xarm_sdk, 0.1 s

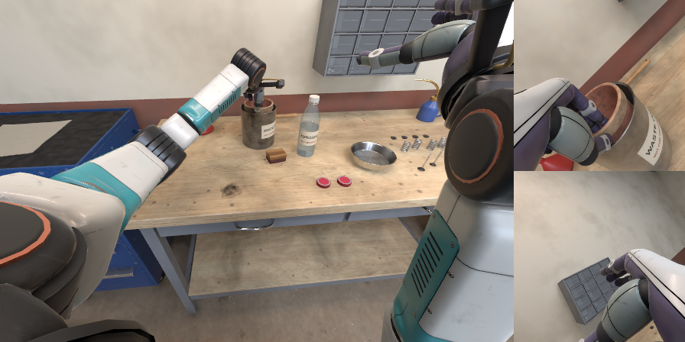R 477 109 425, 53 84 -11, 79 -44 43, 93, tips 15 -10 122, 21 103 119, 4 105 123, -13 105 119, -28 102 98. L 668 510 160, 17 12 -98, -81 -55 -21, 3, tips 15 -37 122, 23 -55 121, 6 -54 123, -8 -29 64, -17 -31 56. Camera 109 55 454, 60 49 -63, 64 -77 0
right.set_servo_cartesian([476.7, 109.2, 425.3, 104.2, -63.3, 135.3])
right.set_gripper_position(850)
right.move_thumb(14.8, -9.7, 122.0)
right.move_index(21.3, 103.4, 119.1)
right.move_middle(3.9, 105.1, 122.9)
right.move_ring(-12.5, 105.4, 119.5)
right.move_little(-28.4, 101.5, 98.4)
left.set_servo_cartesian([668.5, 509.6, 160.0, -167.9, 0.3, -55.7])
left.set_gripper_position(23)
left.move_thumb(14.8, -36.7, 121.6)
left.move_index(22.9, -54.8, 121.1)
left.move_middle(6.3, -53.8, 123.1)
left.move_ring(-8.0, -28.6, 64.5)
left.move_little(-16.8, -31.5, 56.1)

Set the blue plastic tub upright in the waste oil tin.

right.set_servo_cartesian([476.6, 109.2, 425.2, 104.2, -63.4, 135.3])
left.set_servo_cartesian([669.7, 510.4, 158.4, -168.0, 0.3, -55.7])
left.set_gripper_position(37)
left.move_thumb(14.8, -35.8, 120.8)
left.move_index(22.9, -55.3, 121.0)
left.move_middle(6.3, -54.0, 122.2)
left.move_ring(-9.0, -28.6, 64.3)
left.move_little(-16.3, -31.5, 56.6)
